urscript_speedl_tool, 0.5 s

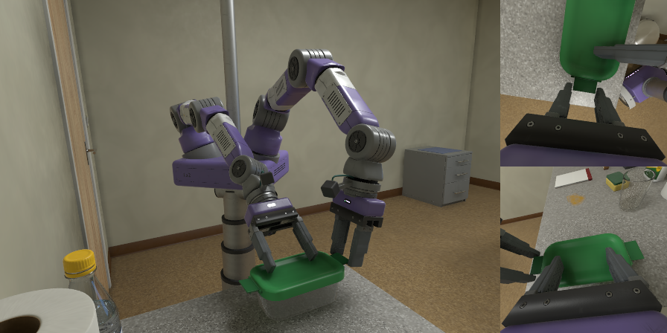R 63 296 542, 33 59 -74, -91 1 -40, 80. L 177 310 572, -22 97 -9, -39 0 92, 43. Camera 378, -1 21 98, 100 5 0

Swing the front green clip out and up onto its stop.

speedl(in_tool([0.009, -0.001, -0.008, 0.00, 0.00, 0.00]), a=5) # right
rq_move(38) # right
speedl(in_tool([-0.007, 0.003, -0.006, 0.00, 0.03, 0.00]), a=5) # left
rq_move(1) # left
